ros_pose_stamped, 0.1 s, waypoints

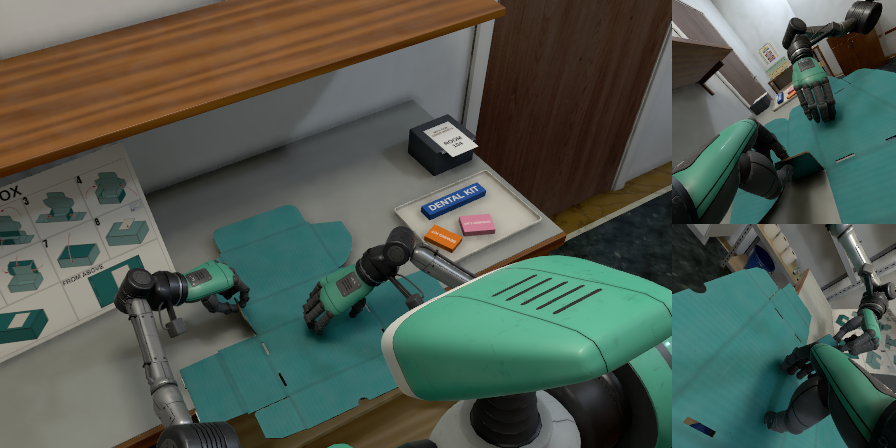R 529 -49 19, 27 1 -96, 2 100 2, 62, tips 15 8 125, 21 85 126, 4 86 125, -12 86 122, -27 88 110. L 623 108 61, -1 -39 -92, -9 92 -39, 0, tips 15 -39 121, 17 -53 121, 7 -44 65, -10 -40 58, -21 -40 53. Base. Camera -205 362 1110, 62 -35 -70, -50 -87 -1
right_pose: {position: {x: 0.5285, y: -0.0495, z: 0.0186}, orientation: {x: 0.013, y: 0.990, z: 0.009, w: 0.137}}
right_gripper: {position: 0.0623}
right_thumb: {thumb_x: 0.0154, thumb_y: 0.0081, thumb_z: 0.1246}
right_index: {index_x: 0.0213, index_y: 0.0849, index_z: 0.1256}
right_middle: {middle_x: 0.0042, middle_y: 0.0858, middle_z: 0.1252}
right_ring: {ring_x: -0.0123, ring_y: 0.0860, ring_z: 0.1216}
right_little: {little_x: -0.0273, little_y: 0.0876, little_z: 0.1096}
left_pose: {position: {x: 0.6228, y: 0.1082, z: 0.0615}, orientation: {x: 0.043, y: -0.979, z: 0.201, w: 0.013}}
left_gripper: {position: 0.0000}
left_thumb: {thumb_x: 0.0146, thumb_y: -0.0391, thumb_z: 0.1209}
left_index: {index_x: 0.0174, index_y: -0.0527, index_z: 0.1211}
left_middle: {middle_x: 0.0066, middle_y: -0.0441, middle_z: 0.0652}
left_ring: {ring_x: -0.0096, ring_y: -0.0404, ring_z: 0.0581}
left_little: {little_x: -0.0212, little_y: -0.0398, little_z: 0.0529}
base: {forward: 0.0000, left: 0.0000, turn_left: 0.000}

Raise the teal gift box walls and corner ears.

right_pose: {position: {x: 0.5266, y: -0.0502, z: -0.0004}, orientation: {x: 0.009, y: 0.991, z: -0.002, w: 0.130}}
right_gripper: {position: 0.0627}
right_thumb: {thumb_x: 0.0172, thumb_y: 0.0102, thumb_z: 0.1242}
right_index: {index_x: 0.0247, index_y: 0.0888, index_z: 0.1256}
right_middle: {middle_x: 0.0043, middle_y: 0.0848, middle_z: 0.1252}
right_ring: {ring_x: -0.0122, ring_y: 0.0861, ring_z: 0.1216}
right_little: {little_x: -0.0271, little_y: 0.0871, little_z: 0.1094}
left_pose: {position: {x: 0.6199, y: 0.0988, z: 0.0624}, orientation: {x: 0.006, y: -0.993, z: 0.112, w: 0.033}}
left_thumb: {thumb_x: 0.0200, thumb_y: -0.0667, thumb_z: 0.1080}
left_index: {index_x: 0.0219, index_y: -0.0281, index_z: 0.1076}
left_middle: {middle_x: 0.0065, middle_y: -0.0440, middle_z: 0.0640}
left_ring: {ring_x: -0.0097, ring_y: -0.0413, ring_z: 0.0569}
left_little: {little_x: -0.0214, little_y: -0.0412, little_z: 0.0513}
base: {forward: 0.0002, left: 0.0005, turn_left: 0.000}
